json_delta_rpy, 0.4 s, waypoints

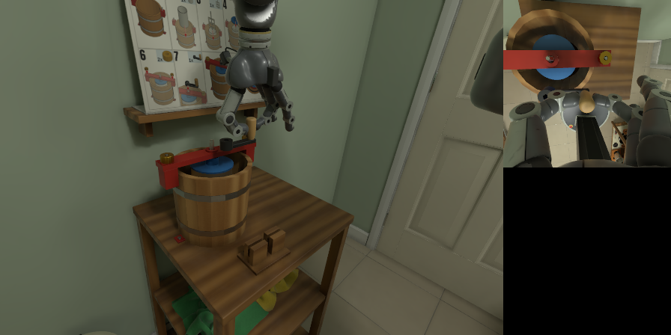R 517 189 275, 17 -13 -98, 10 -98 15, 17, tips 0 -23 157, 30 96 176, 0 17 159, -30 96 176. Base. Camera 56 491 438, 75 -51 -42, -54 -84 5

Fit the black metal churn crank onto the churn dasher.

{"arm": {"position": {"x": 56.1, "y": 7.5, "z": 20.9}, "rotation": {"roll": 0.3, "pitch": 0.0, "yaw": 2.2}, "grip": 0.02, "thumb": {"thumb_x": 0.0, "thumb_y": 7.6, "thumb_z": -3.9}, "index": {"index_x": 0.0, "index_y": -0.3, "index_z": 0.1}, "middle": {"middle_x": 0.0, "middle_y": -11.7, "middle_z": -5.6}, "ring": {"ring_x": 0.0, "ring_y": -0.3, "ring_z": 0.1}}, "base": {"forward": 0.6, "left": 0.0, "turn_left": 0.0}}
